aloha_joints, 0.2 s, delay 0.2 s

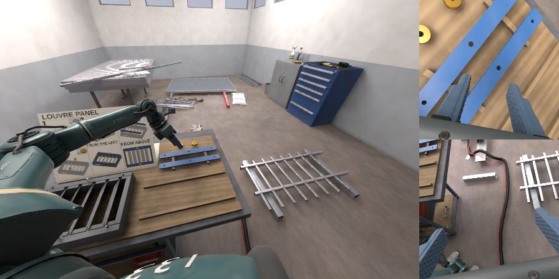R joints -7 55 51 123 -81 100 -19, 348 -391 289, 53 48 -70, 64 -77 -5, 110. L joints 68 60 -70 79 -80 73 -15, 541 333 120, 17 -41 -90, -51 -81 28, 46. Torso joints 458. Base. Camera 111 28 539, 75 26 -61, 32 -95 0
[1.191, 1.044, -1.217, 1.373, -1.392, 1.267, -0.270, 0.42, -0.130, 0.961, 0.890, 2.139, -1.419, 1.744, -0.331, 1.00, 0.458, 0.000, 0.000, 0.000]

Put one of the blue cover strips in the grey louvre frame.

[1.231, 0.948, -1.244, 1.242, -1.489, 1.319, -0.574, 0.42, -0.130, 0.961, 0.890, 2.139, -1.418, 1.744, -0.331, 1.00, 0.458, 0.000, 0.000, 0.000]
